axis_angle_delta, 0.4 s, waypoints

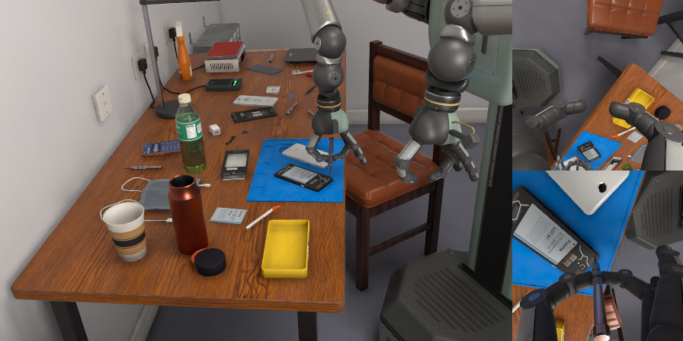R 438 -116 60, 1 5 -100, -97 25 0, 5, tips 0 -13 129, 23 81 144, 0 10 130, -23 81 144. L 473 287 217, 18 1 -98, 98 -2 18, 26, tips 0 23 129, 23 -102 129, 0 -21 131, -23 -102 129. Base. Camera 1066 995 770, -30 -81 -49, -92 39 -8

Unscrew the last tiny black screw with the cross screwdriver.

right position: 0.0 0.0 0.8; rotation: -0.35 0.85 0.38 0.1; gripper: 0.0; thumb: 0.0 2.1 -1.6; index: 0.0 0.1 0.0; middle: 0.0 -3.3 -3.3; ring: 0.0 0.1 0.0
left position: 0.0 0.0 0.0; rotation: -0.91 0.41 0.11 0.6; gripper: 2.7; thumb: 0.0 0.1 0.0; index: 0.0 0.0 0.0; middle: 0.0 0.0 0.0; ring: 0.0 0.0 0.0
base: 0.0 0.0 0.0
